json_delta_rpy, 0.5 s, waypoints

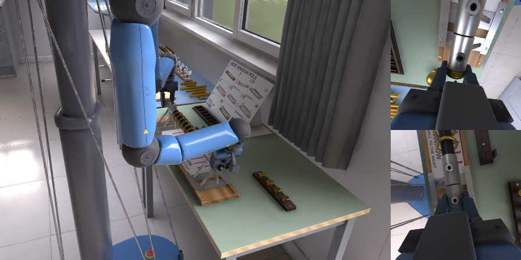R 339 18 115, -14 49 -86, 96 27 0, 33. L 181 579 109, -1 0 -100, -96 -27 1, 38. Base. Camera 112 -982 781, 12 88 -46, 99 -12 4

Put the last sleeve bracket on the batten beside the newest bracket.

{"right": {"position": {"x": -0.7, "y": 1.4, "z": -0.3}, "rotation": {"roll": 0.2, "pitch": 0.1, "yaw": 0.0}, "grip": 0.64}, "left": {"rotation": {"roll": -0.3, "pitch": -0.4, "yaw": 0.0}, "grip": 0.58}, "base": {"forward": 0.0, "left": 0.1, "turn_left": 0.0}}
